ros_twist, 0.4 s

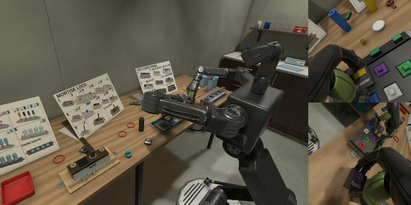R 457 -219 102, 0 0 -100, -17 98 0, 39, tips 16 20 124, 24 74 125, 7 74 125, -10 43 56, -22 41 51. L 453 72 49, 1 -4 -100, -100 2 -1, 39, tips 15 -20 124, 24 -74 125, 6 -74 125, -10 -43 56, -22 -42 51. Base. Camera -111 830 703, 59 -64 -50, -71 -70 7

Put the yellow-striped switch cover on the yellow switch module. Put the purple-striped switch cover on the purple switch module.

right_twist: {linear: {x: 0.001, y: 0.000, z: 0.000}, angular: {x: 0.00, y: 0.00, z: 0.00}}
right_gripper: {position: 0.024}
right_thumb: {thumb_x: 0.000, thumb_y: 0.000, thumb_z: 0.000}
right_index: {index_x: 0.000, index_y: 0.000, index_z: 0.000}
right_middle: {middle_x: 0.000, middle_y: 0.000, middle_z: 0.000}
right_ring: {ring_x: 0.000, ring_y: 0.000, ring_z: 0.000}
right_little: {little_x: 0.000, little_y: 0.000, little_z: 0.000}
left_twist: {linear: {x: -0.002, y: 0.001, z: 0.010}, angular: {x: -0.01, y: 0.02, z: -0.02}}
left_gripper: {position: 0.024}
left_thumb: {thumb_x: -0.003, thumb_y: 0.024, thumb_z: 0.006}
left_index: {index_x: 0.001, index_y: -0.011, index_z: 0.002}
left_middle: {middle_x: -0.001, middle_y: -0.009, middle_z: 0.003}
left_ring: {ring_x: 0.000, ring_y: 0.000, ring_z: 0.000}
left_little: {little_x: 0.000, little_y: 0.000, little_z: 0.000}
cmd_vel: {linear: {x: 0.000, y: 0.000}, angular: {z: 0.000}}
